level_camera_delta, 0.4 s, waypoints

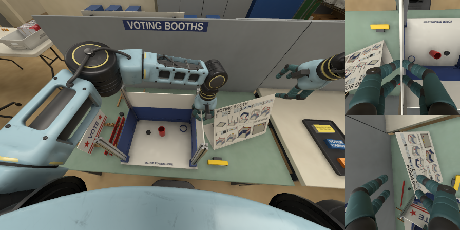R 424 301 335, 11 85 52, -6 52 -85, 56, tips 19 -37 131, 19 36 131, -19 36 131, -19 -36 131. L 130 443 292, 4 100 -1, -100 4 8, 0, tips 19 5 130, 19 -8 130, -19 -8 131, -19 5 130. Base. Camera 779, 0 83 56, 100 0 0

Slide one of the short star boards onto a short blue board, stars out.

R500500500500500500501t500499500i500500500m500500500r500499500 L500531499500500500500t500474482i500539468m500538469r500467475 B500500500
